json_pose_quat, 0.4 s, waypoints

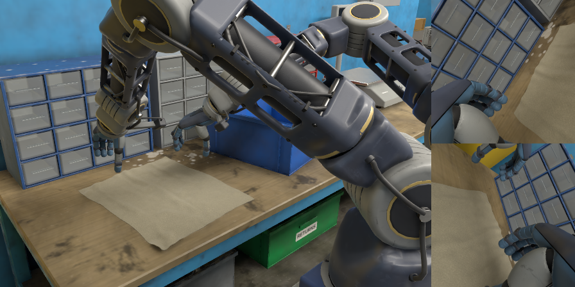R 725 72 1026, 16 -8 -98, 85 52 9, 59, tips 12 4 105, 18 75 105, 3 75 105, -11 76 102. L 789 250 1029, 14 2 -99, -98 17 -13, 62, tips 13 -2 104, 18 -76 105, 3 -77 105, -11 -77 102. Camera 27 586 1393, 71 -60 -38, -65 -76 0
{"right": {"position": [0.725, 0.072, 1.026], "rotation": [0.088, 0.491, 0.866, 0.005], "gripper": 0.059, "thumb": [0.012, 0.004, 0.105], "index": [0.018, 0.075, 0.105], "middle": [0.003, 0.075, 0.105], "ring": [-0.011, 0.076, 0.102]}, "left": {"position": [0.789, 0.250, 1.029], "rotation": [0.061, -0.644, 0.762, -0.035], "gripper": 0.062, "thumb": [0.013, -0.002, 0.104], "index": [0.018, -0.076, 0.105], "middle": [0.003, -0.077, 0.105], "ring": [-0.011, -0.077, 0.102]}}

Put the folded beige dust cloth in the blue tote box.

{"right": {"position": [0.766, 0.004, 1.027], "rotation": [0.014, 0.626, 0.780, 0.009], "gripper": 0.066, "thumb": [0.012, -0.001, 0.105], "index": [0.018, 0.080, 0.105], "middle": [0.003, 0.080, 0.105], "ring": [-0.011, 0.081, 0.102]}, "left": {"position": [0.763, 0.244, 1.028], "rotation": [0.006, -0.719, 0.695, -0.018], "gripper": 0.067, "thumb": [0.013, 0.001, 0.104], "index": [0.017, -0.080, 0.105], "middle": [0.003, -0.080, 0.105], "ring": [-0.011, -0.080, 0.102]}}
